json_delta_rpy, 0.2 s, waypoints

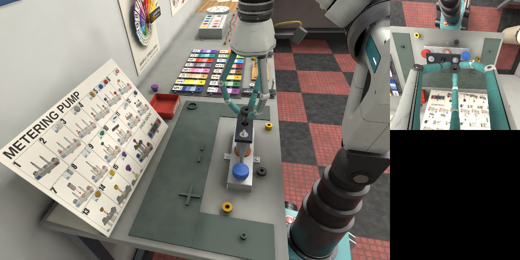R 300 92 220, -1 0 -100, 31 95 0, 24, tips 0 -18 199, 16 9 199, -16 10 199. Base. Camera 236 533 550, 31 -68 -66, -93 -36 -7

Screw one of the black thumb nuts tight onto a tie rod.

{"arm": {"position": {"x": 0.7, "y": 0.4, "z": -3.5}, "rotation": {"roll": -0.4, "pitch": -0.3, "yaw": -0.1}, "grip": 0.05, "thumb": {"thumb_x": 0.0, "thumb_y": 4.4, "thumb_z": -1.2}, "index": {"index_x": -7.3, "index_y": -3.6, "index_z": -2.0}, "middle": {"middle_x": 6.5, "middle_y": -4.2, "middle_z": -1.9}}, "base": {"forward": 0.1, "left": 0.1, "turn_left": 0.0}}
